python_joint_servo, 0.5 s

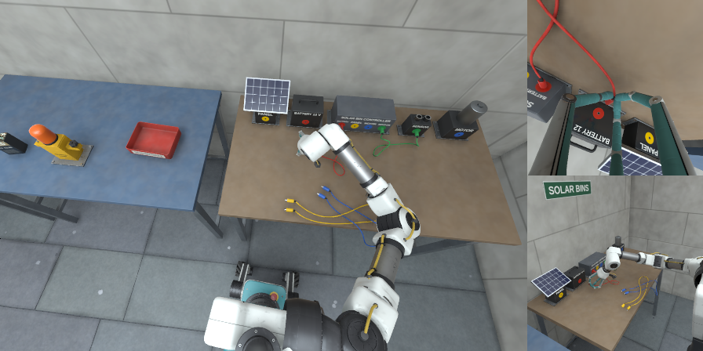R joints 73 30 -59 92 -136 84 135, 739 -66 47, 58 4 -81, -8 100 0, 3, tips 0 -10 198, 3 4 197, -4 7 198. Torso joints 264. Base. Camera 137 5 946, 41 8 -91, 18 -98 0
arm.servo_j([1.281, 0.529, -1.025, 1.606, -2.382, 1.465, 2.358])
arm.gripper.move(0.003)
arm.move_thumb(0.000, -0.010, 0.198)
arm.move_index(0.003, 0.004, 0.197)
arm.move_middle(-0.004, 0.007, 0.198)
torso.move(0.264)
base.move(0.000, 0.000, 0.000)

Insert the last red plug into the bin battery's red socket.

arm.servo_j([1.305, 0.474, -1.012, 1.431, -2.366, 1.369, 2.222])
arm.gripper.move(0.022)
arm.move_thumb(0.000, 0.011, 0.190)
arm.move_index(-0.017, -0.010, 0.186)
arm.move_middle(0.018, -0.011, 0.185)
